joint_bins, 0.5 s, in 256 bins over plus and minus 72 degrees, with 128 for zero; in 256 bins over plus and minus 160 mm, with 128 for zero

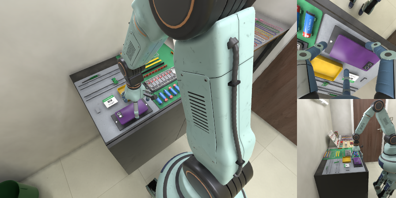R joints 0 17 127 0 31 -89, 371 1 53, -1 0 -100, 1 100 0, 106, tips 0 -62 147, 53 30 146, -53 30 146. Torso joints 304. Camera 30 169 643, 47 -33 -82, -57 -82 0

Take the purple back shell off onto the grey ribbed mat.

128 129 128 128 127 128 198 128 127 128 133 131 128 123 131 128 128
